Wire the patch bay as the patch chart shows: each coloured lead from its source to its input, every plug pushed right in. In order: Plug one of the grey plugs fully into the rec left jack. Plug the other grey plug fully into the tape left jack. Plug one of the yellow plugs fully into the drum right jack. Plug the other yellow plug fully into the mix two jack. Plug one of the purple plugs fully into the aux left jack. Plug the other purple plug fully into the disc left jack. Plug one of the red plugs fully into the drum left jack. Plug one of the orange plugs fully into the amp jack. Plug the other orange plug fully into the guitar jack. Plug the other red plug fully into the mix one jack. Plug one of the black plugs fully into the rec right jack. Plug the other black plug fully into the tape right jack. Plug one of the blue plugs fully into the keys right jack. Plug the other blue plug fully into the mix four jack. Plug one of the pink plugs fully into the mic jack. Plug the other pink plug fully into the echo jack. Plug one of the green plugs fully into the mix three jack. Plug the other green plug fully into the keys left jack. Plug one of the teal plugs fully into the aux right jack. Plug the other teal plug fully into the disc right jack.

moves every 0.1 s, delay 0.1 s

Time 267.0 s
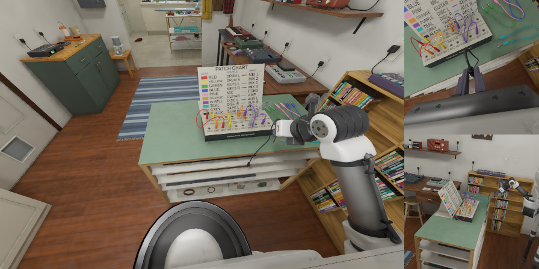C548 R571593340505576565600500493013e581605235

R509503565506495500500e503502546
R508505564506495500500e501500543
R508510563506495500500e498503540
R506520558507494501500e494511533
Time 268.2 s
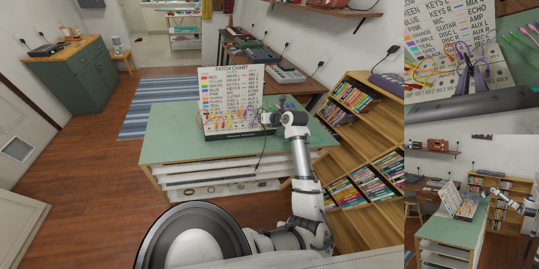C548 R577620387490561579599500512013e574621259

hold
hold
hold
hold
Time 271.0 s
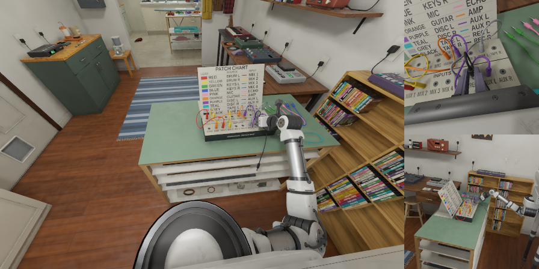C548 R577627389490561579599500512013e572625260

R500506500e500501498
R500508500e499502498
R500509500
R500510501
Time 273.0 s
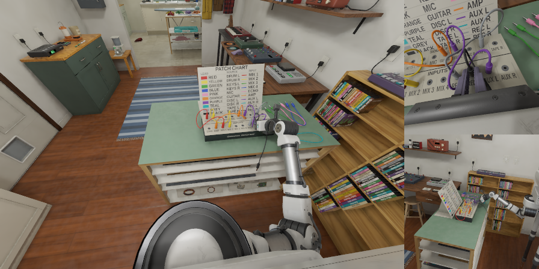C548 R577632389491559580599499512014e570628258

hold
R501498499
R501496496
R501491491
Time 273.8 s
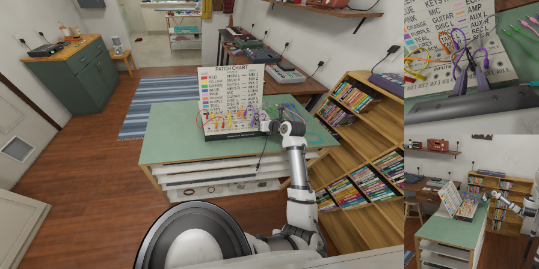C548 R578625381491559580599500512021e571627253

Re485519515
R500501501e483520516
R501495492499500500509e486516509
R504483471498500500500
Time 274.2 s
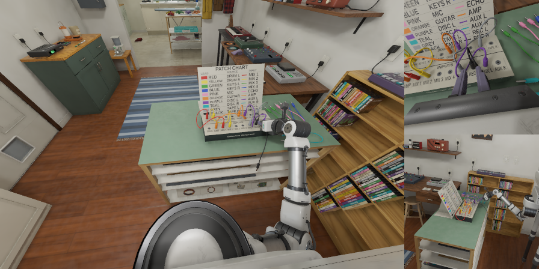C548 R578623379490559580599500512021e566634257

R507476452497500499500
R509483442495500499500
R508500442494500499500e497505466
R507521447493500499500
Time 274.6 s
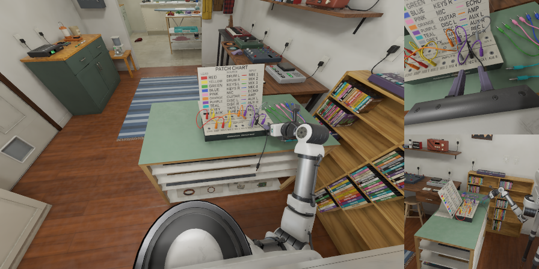C548 R581616362491563577599499512030e565636250

R506538456493500500500
R505552468493500500500
R504561477493499499500e461533494
R503566484493499499500
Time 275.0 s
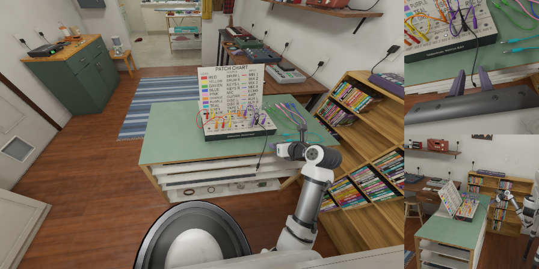C548 R583630344492570571599500511030e556645239

R502566488493500500500
R501563491493501499500
R501556494494500499500e474514500
R501541497495500499500e483508499
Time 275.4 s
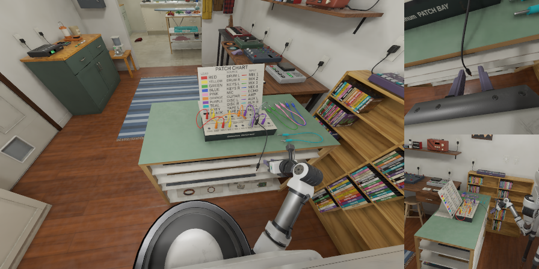C548 R584657338492576565599500512030e539657239

R501525498e491505500
R500511499
hold
hold
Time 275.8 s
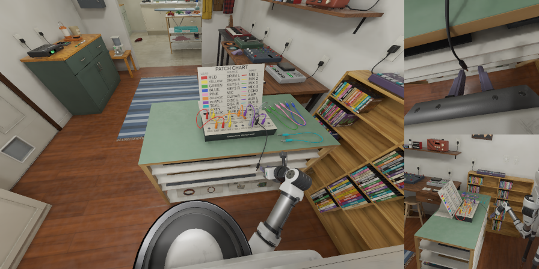C548 R584670337493579561599500512030e534659239

R496502501
R492505504
R488509509
R486511512
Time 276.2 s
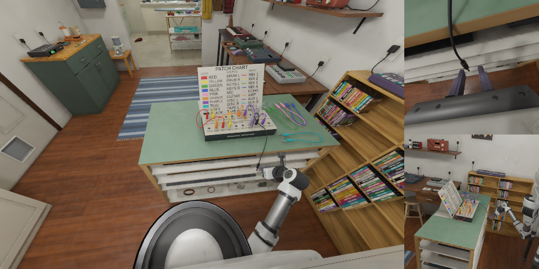C548 R582671338493579561599500512030e532660239

R489512513
R494510513
R498507510
R499504506
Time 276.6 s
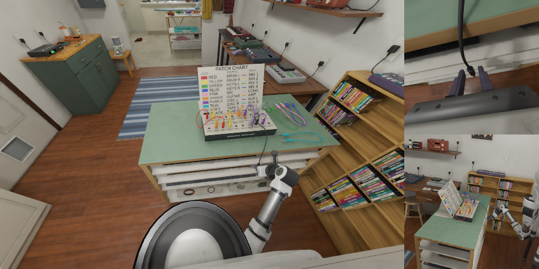C548 R578676344493579561599500512030e529661242

hold
hold
R500500500500500500470
R500500500
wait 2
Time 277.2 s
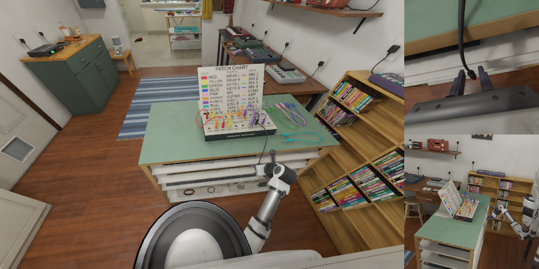C548 R578676345493579561599499512030e530661242

hold
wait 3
R500500500500500500509
hold
hold
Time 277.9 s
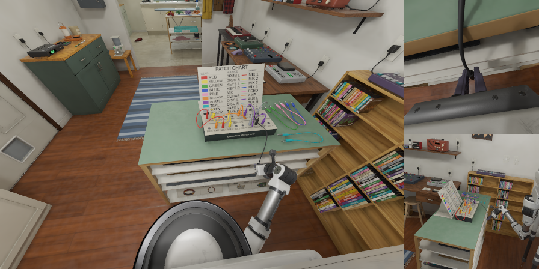C548 R578676345493579561599500512013e530661242

hold
hold
hold
R501497496
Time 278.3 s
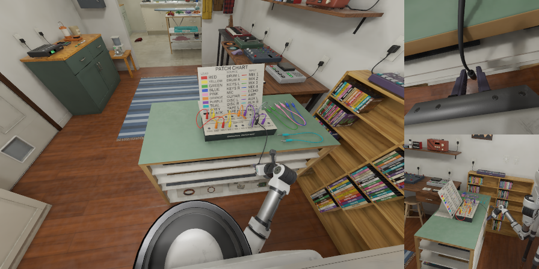C548 R578676345493579561599500512022e530661242

R501491490
R501490489500500500478
hold
hold
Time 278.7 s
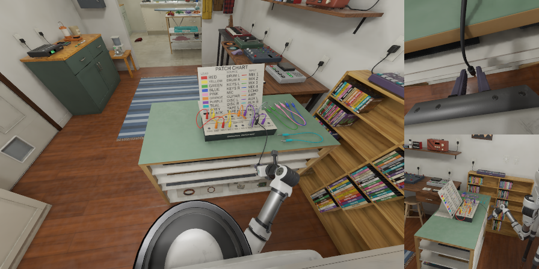C548 R578674342493579561599499512022e529662242

R500500500
hold
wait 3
R501496497
R501491494
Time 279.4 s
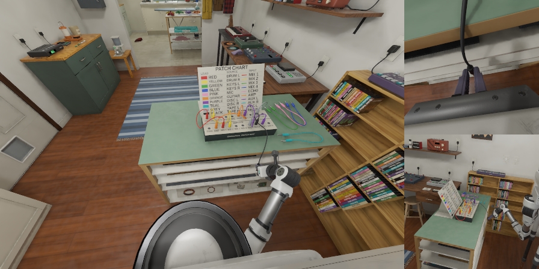C548 R578673341493579561599500512013e529662241

R502480491e508496494
R502469491501501501500e515493493
R503456496502501501500e525488494
R504446502503501500500e533483497
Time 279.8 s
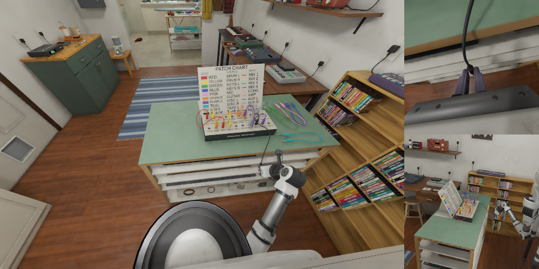C548 R579665338493579561599500511013e532660240

R505440506504501500500e540477500
R505438510504502501500e542473504
R506437513504502501500e542470508
R506438515504501500500e541466512
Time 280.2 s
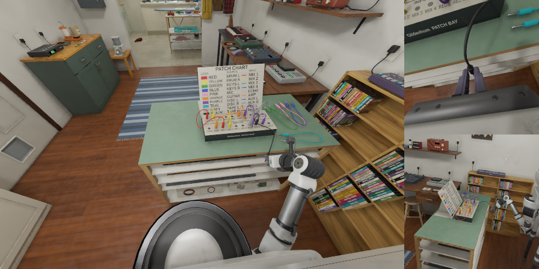C548 R581641340494576565600500509013e548651240

R507439517504501500500e539464515
R507439521504501500500e537461519
R508441526504500500500e534459523
R509445530504500500500e529457526
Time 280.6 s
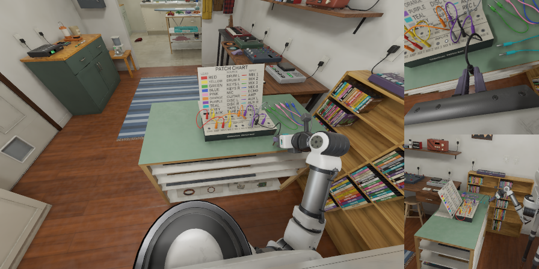C548 R584615347495573569600500507013e565635246

R511451537503500501500
R511458544503500500500
R512470552503500500500
R512481557503500500500e505470538
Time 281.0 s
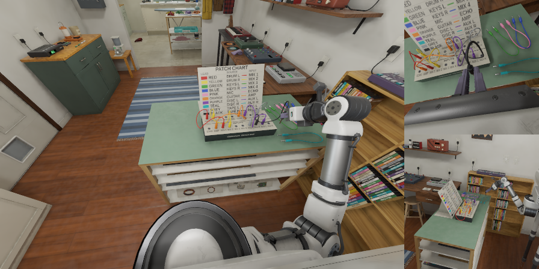C548 R588594363494570571600500508013e576617259

R512492561503499500500e500474539
R511501563e495478540
R509510562502499499500e491482540
R506517558502499499500e488487537
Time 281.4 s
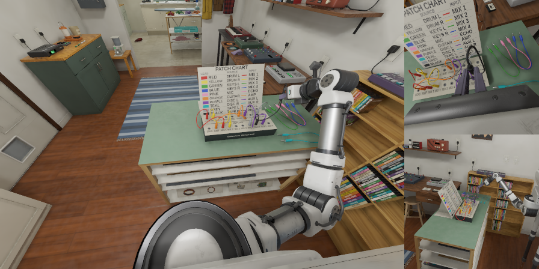C548 R593589388492568573600501510013e577604277

R502530546502499500500e487500527
R500542532502499500500
R500550517
R500552506
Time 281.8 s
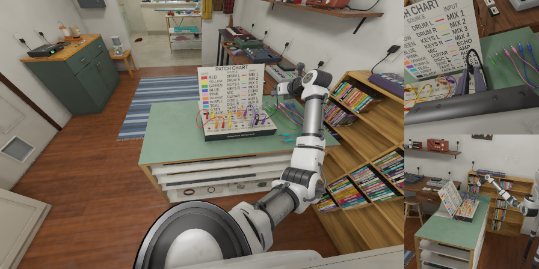C548 R594602408491566575599501512013e570605289

R500544501
R501534499
R500523499e499509495
R500515500e500505496
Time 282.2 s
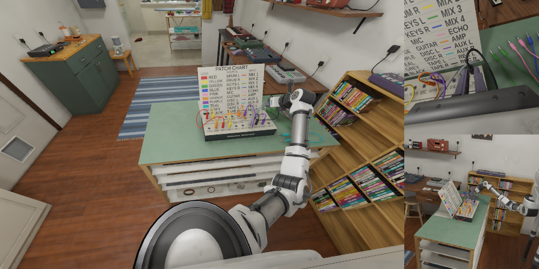C548 R594618409491566575599500512013e568613288

R500506500
hold
hold
hold
hold
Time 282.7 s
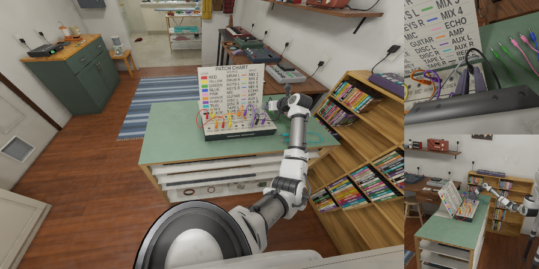C548 R594621409491566575599500512013e568614287

R500502500
R499504501
R499505501
R499505502
R500505502
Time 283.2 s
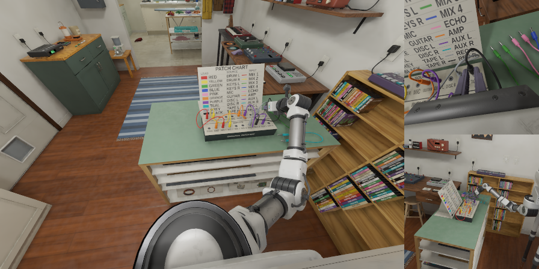C548 R594623409491566575599500512013e568615287

R500504503
R500504504
R500503504
R500503503
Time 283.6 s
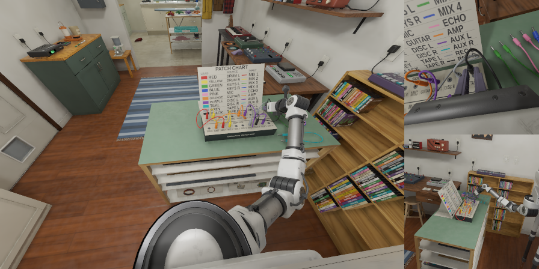C548 R594625411491566575599500512013e567615288

R500503501
R500505499
R500507499
R500507500
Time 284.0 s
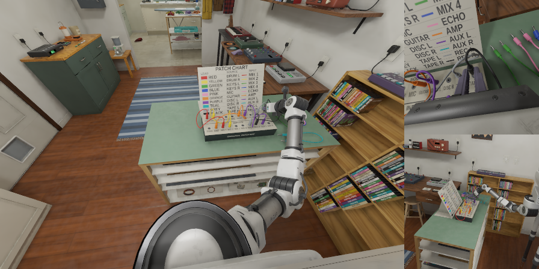C548 R594627411491566575599500512013e567616288

R500506500
R500506500
R500508500
R500509500
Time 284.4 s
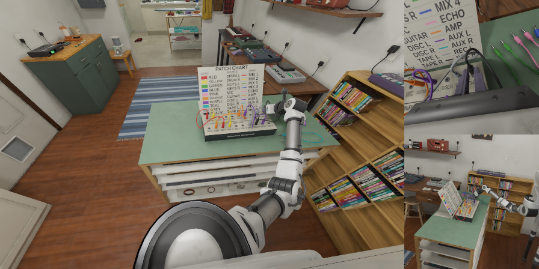C548 R594628411491565575599500512013e566617288

R500510500
R499508500
R499511500
R499513500
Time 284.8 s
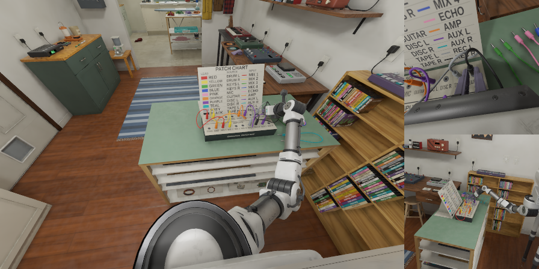C548 R594630411491565576599500512013e566618287

R500514501
R500516501
R499515501
R499512500
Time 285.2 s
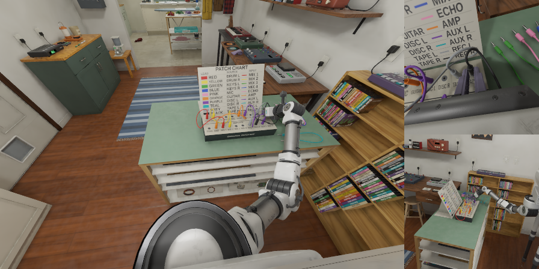C548 R594632411491565576599500512013e565619287

hold
hold
R499505500499500500500
R500501500500500500510
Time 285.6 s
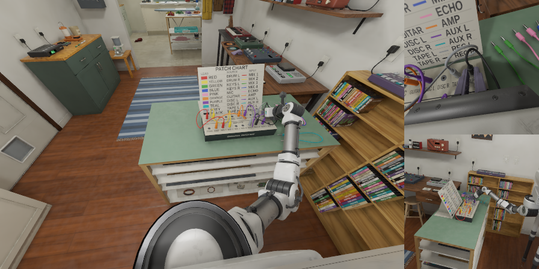C548 R594633411491564576599500512013e565619287

R500500500500500500509
hold
hold
hold
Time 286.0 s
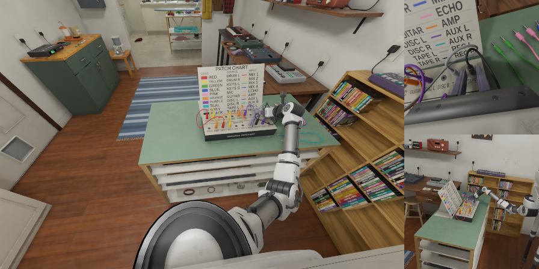C548 R594632411491564576599500511022e565620287

R500497497
R500492492
R502482483
R504472474e511497482
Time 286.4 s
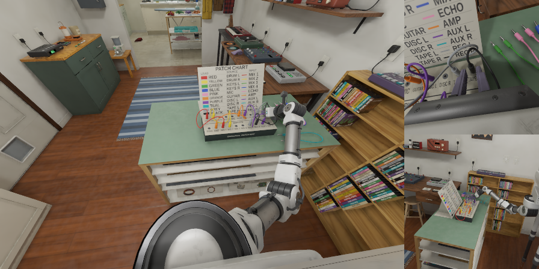C548 R594630408491564576599500512022e566620285

R505463465499500500500
R504459461499498500509
R503461464497494500500
R501466472493489499500
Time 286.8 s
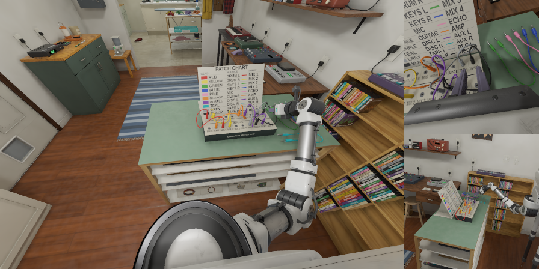C548 R596613392489566575599500515022e572617276

R499474482489483498500
R496480490487478496500
R494484493487475495500
R492485493487475494500e502454524
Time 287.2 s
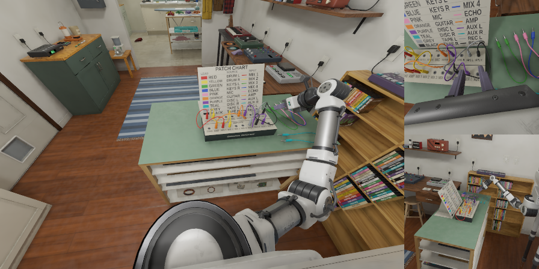C548 R595604387476576560592499538031e575605279

R491487492487475492500e499455523
R491488491488475490500
R490490491489475490500
R489491491489475489500e494463515
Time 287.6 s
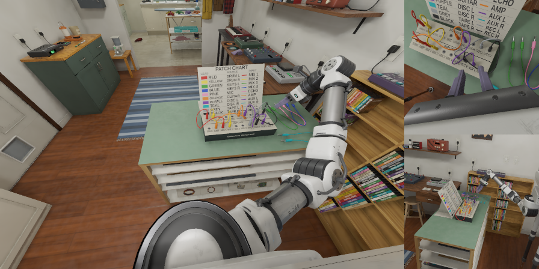C548 R591599383468588534572499569031e575587289

R489492490490475488500
R489493488492475487500e499463500
R488495489494475487500e502462494
R489496488494475486500e501464490
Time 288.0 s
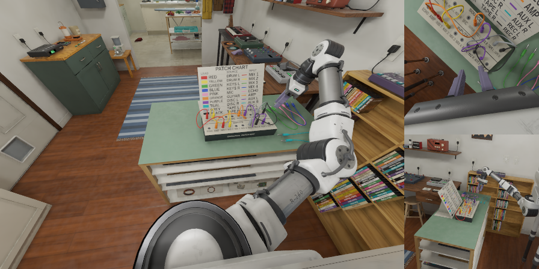C548 R586596379476597511542500591031e573573293

R488497488496475486500e501469489
R488498488497475485500e502477488
R488498488499475485500e504485487
R487498489500475486500
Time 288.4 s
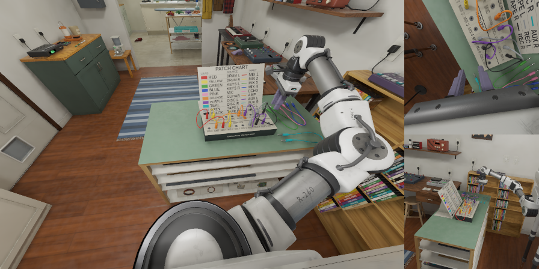C548 R581594374496600500506500600031e574560288

R488499489501476487500
R490499491502478487500
R492499493502483490500
R494499495502489494500
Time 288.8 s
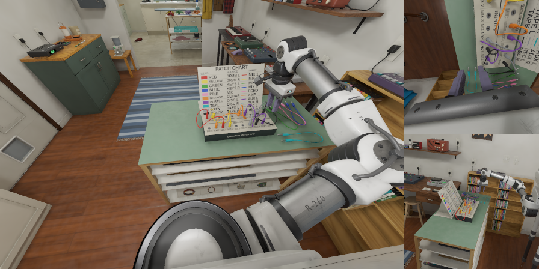C548 R576593370517598505470500595031e577557280

R497500498501495498500
hold
R500500500500500500500
hold
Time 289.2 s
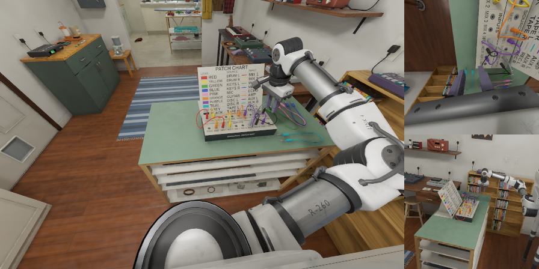C548 R575593369518598507466500594031e577557279

R500500500
hold
B501498500
B502495500
B503491500
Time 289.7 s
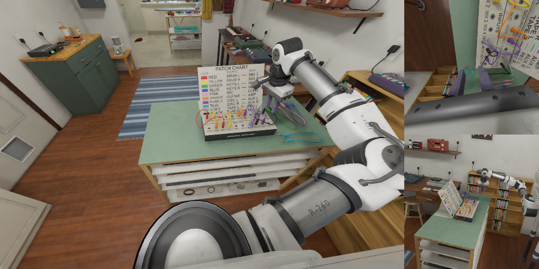C548 R575593369519598507466500594031e578557279

B504488500
B505484500
B507480500
B508477500
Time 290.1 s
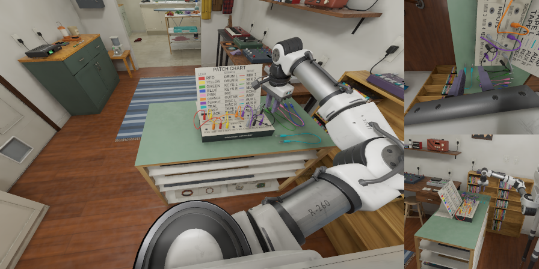C548 R575593369519598507466500594031e578557279

B509474500
B510471499
B511468499
B512466500
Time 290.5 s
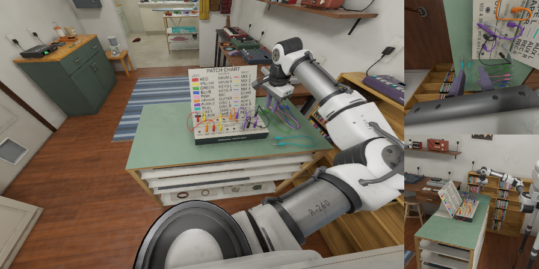C548 R575593369519598507466500594031e578557279

B513464500
B514461500
B515459500
B515457500
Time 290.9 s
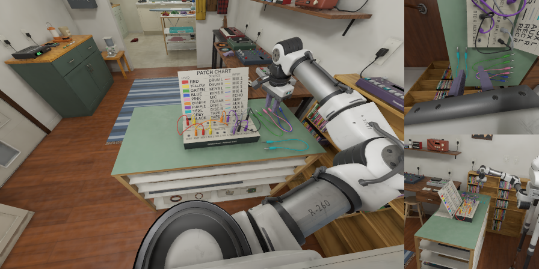C548 R575593369519598507466500594031e580557280

B515456499
B515455499
B516455500
B516454500
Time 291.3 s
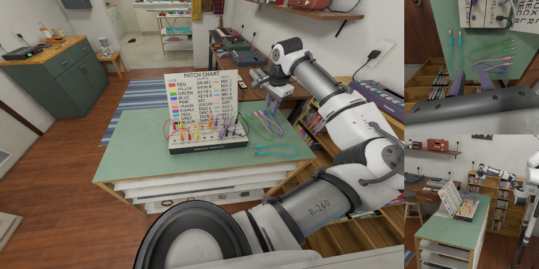C548 R575593369518598507466500594031e580557280

B516454500
B516454499
B516454499
B516455500
